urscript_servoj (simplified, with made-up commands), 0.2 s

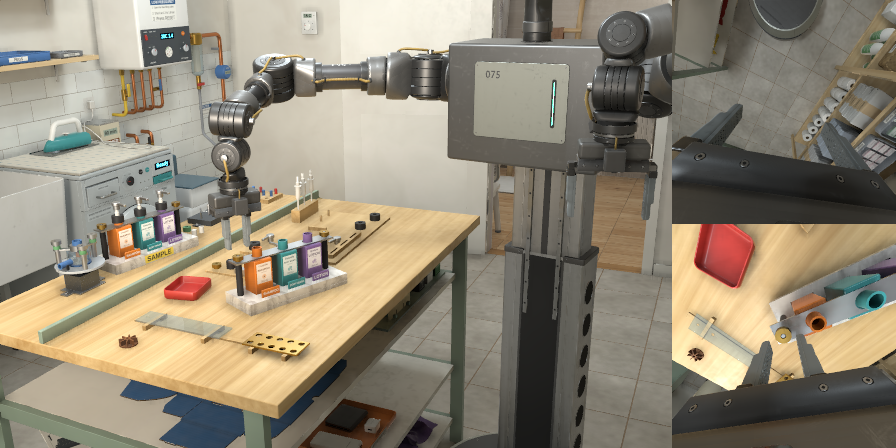R joints 95 58 -111 83 -73 4 50, 515 -510 160, 1 0 -100, -91 42 -1, 34. L joints 129 43 -120 129 -71 20 -165, 420 291 335, 0 0 -100, -39 92 0, 110. Torso joints 866. Base. Camera 1658 650 709, -76 -58 -30, -60 80 -3
right: servoj([1.6552, 1.0178, -1.9376, 1.4512, -1.2752, 0.0761, 0.8688])
right: rq_move(175)
left: servoj([2.2572, 0.7467, -2.0962, 2.2578, -1.2372, 0.3550, -2.8739])
left: rq_move(0)
set_torso([0.866])
set_base([0.000, 0.000, 0.0000])

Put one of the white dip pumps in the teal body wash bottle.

right: servoj([1.6719, 1.0168, -1.9534, 1.4562, -1.2757, 0.0839, 0.8740])
left: servoj([2.2598, 0.7470, -2.0953, 2.2579, -1.2383, 0.3575, -2.8740])
